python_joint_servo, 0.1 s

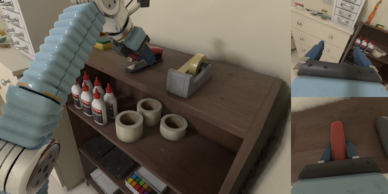R joints 34 -9 21 55 147 -84 15, 364 -527 1078, 49 -49 -72, -71 -71 0, 40. L joints -4 -52 -11 132 44 36 114, 317 259 967, 88 -47 -7, -46 -88 11, 94. Torso joints 254. Camera -148 -485 1271, 83 -8 -55, -8 -100 3
right.servo_j([0.600, -0.158, 0.360, 0.968, 2.569, -1.468, 0.257])
right.gripper.move(0.040)
left.servo_j([-0.074, -0.901, -0.188, 2.303, 0.775, 0.634, 1.988])
left.gripper.move(0.094)
torso.move(0.254)

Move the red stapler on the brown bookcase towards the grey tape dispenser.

right.servo_j([0.600, -0.170, 0.348, 0.991, 2.578, -1.454, 0.256])
right.gripper.move(0.024)
